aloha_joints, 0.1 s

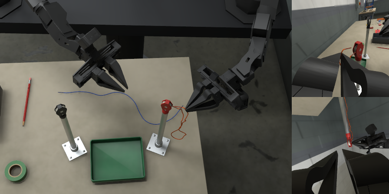R joints 42 29 77 -35 -12 32, 558 5 289, 66 74 -11, -75 66 -3, 11. L joints 17 24 75 73 37 71, 624 171 304, 55 -78 -29, -80 -41 -43, 2. Camera 1031 22 1178, -45 4 -89, 1 100 4
[0.302, 0.418, 1.308, 1.282, 0.648, 1.240, 0.02, 0.727, 0.509, 1.340, -0.607, -0.207, 0.552, 0.16]

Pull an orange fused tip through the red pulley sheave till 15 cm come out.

[0.301, 0.423, 1.308, 1.308, 0.648, 1.230, 0.02, 0.727, 0.509, 1.340, -0.607, -0.207, 0.552, 0.16]
